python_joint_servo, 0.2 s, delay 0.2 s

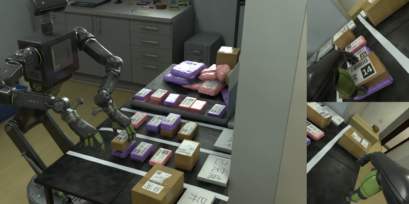R joints 85 72 -94 93 69 -43 30, 557 -412 185, 8 1 -100, 100 1 8, 84, tips 14 -3 125, 23 97 125, 7 96 125, -10 40 66, -21 39 59. L joints 70 -11 -95 61 31 -72 86, 549 -146 80, 7 0 -100, -100 -2 -7, 60, tips 15 -9 124, 24 -84 125, 6 -84 125, -10 -43 55, -22 -42 51. Torso joints 413. Base. Camera 1412 -1485 1073, -41 79 -45, 89 45 -2
right.servo_j([1.476, 1.250, -1.636, 1.616, 1.199, -0.751, 0.527])
right.gripper.move(0.084)
right.move_thumb(0.014, -0.003, 0.125)
right.move_index(0.023, 0.097, 0.125)
right.move_middle(0.007, 0.096, 0.125)
right.move_ring(-0.010, 0.040, 0.066)
right.move_little(-0.021, 0.039, 0.059)
left.servo_j([1.227, -0.189, -1.659, 1.057, 0.549, -1.258, 1.493])
left.gripper.move(0.060)
left.move_thumb(0.015, -0.009, 0.124)
left.move_index(0.024, -0.084, 0.125)
left.move_middle(0.006, -0.084, 0.125)
left.move_ring(-0.010, -0.043, 0.055)
left.move_little(-0.022, -0.042, 0.051)
torso.move(0.413)
base.move(0.000, 0.000, 0.000)

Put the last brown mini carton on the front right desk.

right.servo_j([1.472, 1.245, -1.638, 1.607, 1.200, -0.746, 0.525])
right.move_ring(-0.010, 0.040, 0.065)
left.servo_j([1.150, -0.205, -1.641, 0.994, 0.477, -1.219, 1.479])
left.gripper.move(0.045)
left.move_thumb(0.017, -0.043, 0.118)
left.move_index(0.023, -0.066, 0.123)
left.move_middle(0.006, -0.067, 0.121)
left.move_ring(-0.010, -0.043, 0.056)
left.move_little(-0.021, -0.041, 0.051)
torso.move(0.415)
